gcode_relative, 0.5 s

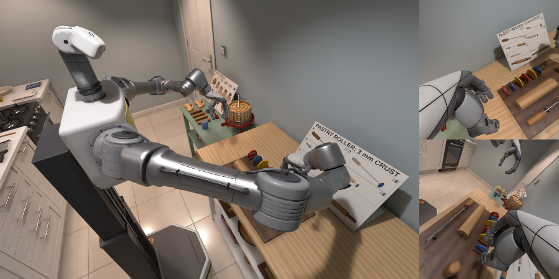R 641 -296 1062, 0 0 -100, 0 100 0, 21, tips 16 32 134, 26 69 135, 7 69 135, -11 44 71. L 542 147 1154, -18 -25 -95, -98 12 15, 44, tips 14 -21 134, 25 -81 136, 6 -81 135, -11 -82 131. Base. Camera 165 -694 1752, 27 73 -63, 90 -42 -10

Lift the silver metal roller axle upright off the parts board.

T1 G91 G1 X-0.1 Y-0.3 Z0.0 A0.0 B0.0 C0.0 S21.4
T2 G91 G1 X-22.4 Y-80.7 Z-78.7 A4.5 B-7.4 C3.9 S44.5
